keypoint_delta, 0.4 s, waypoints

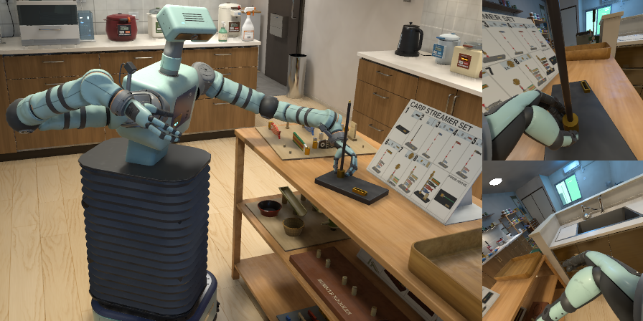R -150 388 1129, 85 39 35, 28 21 -94, 81, tips 13 -10 103, 18 89 104, 3 90 105. L 375 694 1571, -28 81 -51, -88 -1 47, 25, tips 15 -20 105, 21 -58 105, 6 -57 105. Base. Camera 732, 1 39 92, 100 -3 0

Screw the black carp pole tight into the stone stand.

R500501499500499500500499499 L437501501607498452621498528t500502500i500497500m500498500 B500500500
